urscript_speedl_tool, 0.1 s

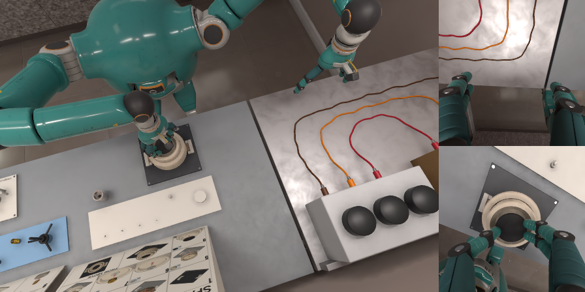R -200 739 295, 0 100 0, -68 0 -73, 38, tips 0 -27 145, 12 27 146, -12 27 146. L 284 633 443, 0 100 0, -96 0 -30, 126, tips 0 75 145, 12 -74 147, -12 -74 147. Base. Camera 840, -3 93 36, 100 3 0

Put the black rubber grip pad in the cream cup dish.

speedl(in_tool([0.000, 0.002, 0.035, 0.00, 0.00, 0.00]), a=5) # right
rq_move(208) # right
set_thumb([0.000, 0.000, 0.000]) # right
set_index([0.000, 0.000, 0.000]) # right
set_middle([0.000, 0.000, 0.000]) # right
speedl(in_tool([0.000, 0.000, 0.000, 0.00, 0.00, 0.00]), a=5) # left
rq_move(0) # left
set_thumb([0.000, 0.000, 0.000]) # left
set_index([0.000, 0.000, 0.000]) # left
set_middle([0.000, 0.000, 0.000]) # left
set_base([0.000, 0.000, 0.00])
